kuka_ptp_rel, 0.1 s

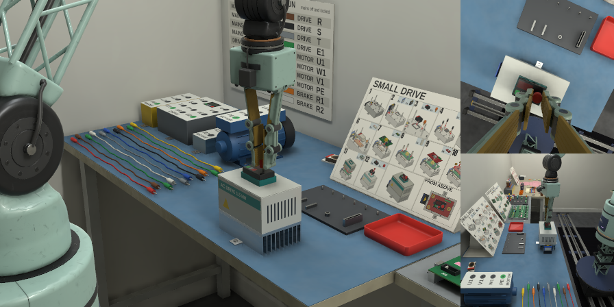R joints -16 33 121 0 26 2, 643 178 200, 0 0 -100, 24 -97 0, 19. Torso joints 191. Base. Camera -235 -977 734, 53 78 -34, 82 -57 -3

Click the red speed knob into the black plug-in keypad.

PTP_REL {A1 0.03, A2 0.18, A3 0.07, A4 0.01, A5 -0.24, A6 -0.04}
GRIP(10.7)
